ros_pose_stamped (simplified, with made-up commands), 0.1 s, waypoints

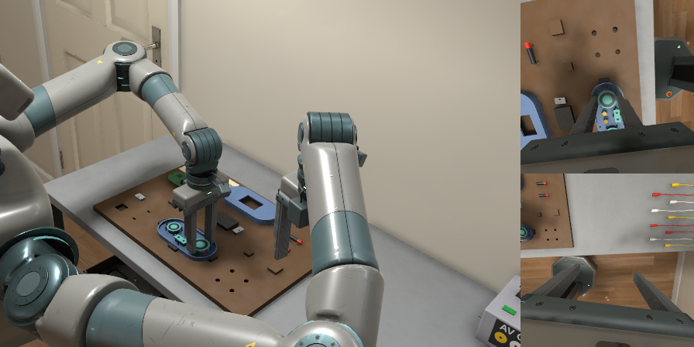R 443 -367 278, 0 0 -100, 0 -100 0, 128. L 492 45 40, 0 0 -100, -98 -18 0, 45. Base. Camera -91 -901 945, 52 66 -54, 81 -58 6
right_pose: {position: {x: 0.4430, y: -0.3670, z: 0.2778}, orientation: {x: -1.000, y: 0.000, z: 0.001, w: 0.001}}
right_gripper: {position: 0.1280}
left_pose: {position: {x: 0.4916, y: 0.0446, z: 0.0401}, orientation: {x: 0.769, y: -0.639, z: -0.001, w: 0.000}}
left_gripper: {position: 0.0448}
base: {forward: 0.0000, left: 0.0000, turn_left: 0.000}

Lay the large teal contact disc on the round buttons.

right_pose: {position: {x: 0.4429, y: -0.3666, z: 0.2779}, orientation: {x: -1.000, y: 0.000, z: 0.001, w: 0.000}}
left_pose: {position: {x: 0.4914, y: 0.0447, z: 0.0384}, orientation: {x: 0.771, y: -0.637, z: 0.001, w: 0.001}}
left_gripper: {position: 0.0422}
base: {forward: 0.0008, left: 0.0008, turn_left: 0.001}
